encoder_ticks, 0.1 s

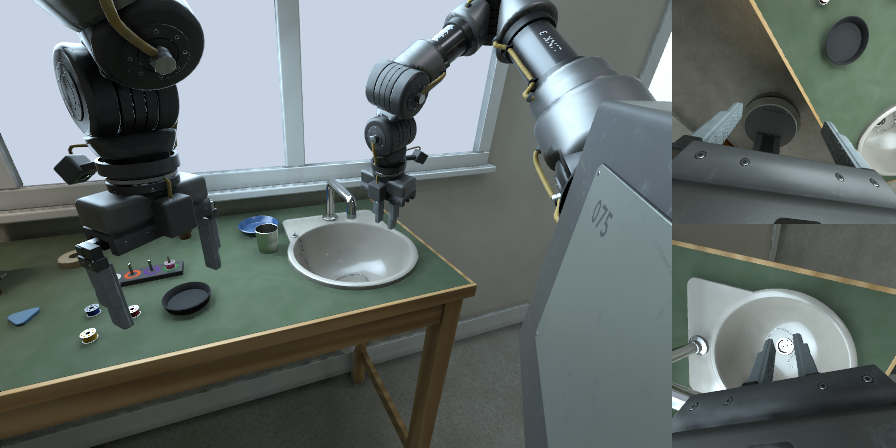R joints -32 135 21 133 -63 7 86, 388 -446 892, 5 -24 -97, -94 31 -12, 26. L joints 135 -8 -131 90 -41 44 -168, 511 -6 964, 0 0 -100, 0 -100 0, 110. Torso joints 598. Camera 208 175 1184, 40 -81 -43, -90 -44 1
1685,3586,2289,3562,1335,2127,3030,26,3585,1955,559,3074,1582,2553,132,110,598

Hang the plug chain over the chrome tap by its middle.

1662,3586,2287,3591,1342,2067,2947,26,3584,1955,558,3073,1582,2553,131,110,598
